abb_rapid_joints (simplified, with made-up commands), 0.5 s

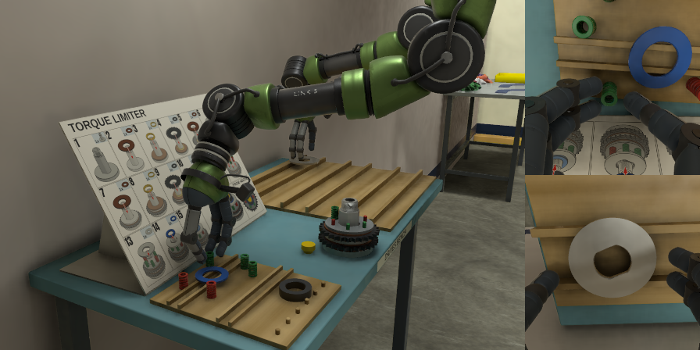R joints 1 22 55 -41 -78 -84, 583 -302 56, 0 0 -100, -3 100 0, 95, tips 0 -57 145, 12 56 147, -12 56 147. L joints 13 3 78 -40 -72 -96, 462 379 37, 0 0 -100, 6 100 0, 19, tips 0 19 145, 12 -17 147, -12 -17 147. Torso joints 838. Base. Camera 14 1018 392, 46 -85 -28, -88 -47 0
T_ROB_R: MoveAbsJ [1.3,21.7,55.2,-40.8,-78.0,-83.7], v10, fine, tool0;
T_ROB_R: g_MoveTo 95.2;
T_ROB_R: Set_thumb [0.0,-56.5,145.2];
T_ROB_R: Set_index [11.5,55.7,146.6];
T_ROB_R: Set_middle [-11.5,55.9,146.6];
T_ROB_L: MoveAbsJ [13.0,2.5,77.8,-40.4,-72.0,-96.4], v10, fine, tool0;
T_ROB_L: g_MoveTo 18.6;
T_ROB_L: Set_thumb [0.0,18.5,145.1];
T_ROB_L: Set_index [11.5,-17.3,146.5];
T_ROB_L: Set_middle [-11.5,-17.0,146.8];
Set_torso [837.6];
Set_base [0.0,0.0,0.0];

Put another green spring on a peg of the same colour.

T_ROB_R: Set_thumb [0.0,-57.4,145.1];
T_ROB_R: Set_index [11.5,55.4,146.7];
T_ROB_R: Set_middle [-11.5,56.3,146.7];
T_ROB_L: MoveAbsJ [13.0,2.7,76.8,-40.6,-71.3,-95.8], v10, fine, tool0;
T_ROB_L: g_MoveTo 10.6;
T_ROB_L: Set_thumb [0.0,14.6,145.1];
T_ROB_L: Set_index [11.5,-12.3,146.5];
T_ROB_L: Set_middle [-11.5,-12.0,146.8];
Set_base [0.0,-0.1,0.0];
